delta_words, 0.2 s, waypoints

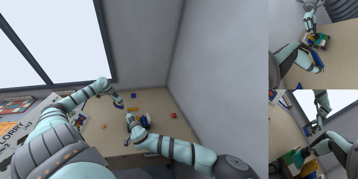R -55 511 342, -5 81 58, -41 -55 73, 0, tips 12 31 104, 14 47 106, 5 36 62. L -139 506 438, -1 100 0, -92 -1 40, 40, tips 13 -3 105, 13 -74 106, 5 -38 53. Base. Head 40 35. Camera 623, -3 63 78, 100 5 0

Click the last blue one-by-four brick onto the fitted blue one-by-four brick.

R down 4 tipaway 0 open 12t503487503i500500500m500500500 L right 49 up 8 near 2 cw 14 tipright 1 close 15t500486500i501514500m500500500 B500500500
